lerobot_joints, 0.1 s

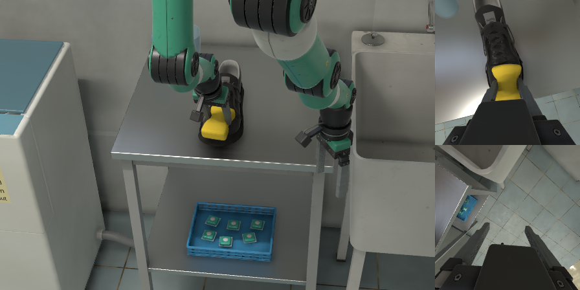R joints -41 32 23 0 -55 41, 272 40 868, 0 0 -100, 0 -100 0, 80. L joints 54 -20 83 3 -39 -6, 137 372 859, 27 31 -91, 76 -65 0, 42. Torso joints 517. Base. Camera -404 -1006 1989, 28 72 -64, 92 -39 -3
{"right_j1.pos": -41.3, "right_j2.pos": 31.9, "right_j3.pos": 23.1, "right_j4.pos": 0.0, "right_j5.pos": -55.0, "right_j6.pos": 41.3, "right_grip.pos": 100, "left_j1.pos": 53.7, "left_j2.pos": -20.4, "left_j3.pos": 83.3, "left_j4.pos": 3.1, "left_j5.pos": -38.6, "left_j6.pos": -6.1, "left_grip.pos": 52, "t1.pos": 516.7, "forward.pos": 0.0, "left.pos": 0.0, "turn_left.pos": 0.0}

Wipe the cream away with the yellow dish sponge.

{"right_j1.pos": -41.3, "right_j2.pos": 32.0, "right_j3.pos": 23.2, "right_j4.pos": 0.0, "right_j5.pos": -55.1, "right_j6.pos": 41.3, "right_grip.pos": 100, "left_j1.pos": 54.1, "left_j2.pos": -17.9, "left_j3.pos": 81.1, "left_j4.pos": 3.1, "left_j5.pos": -39.3, "left_j6.pos": -6.4, "left_grip.pos": 49, "t1.pos": 516.5, "forward.pos": -0.1, "left.pos": 0.1, "turn_left.pos": 0.0}
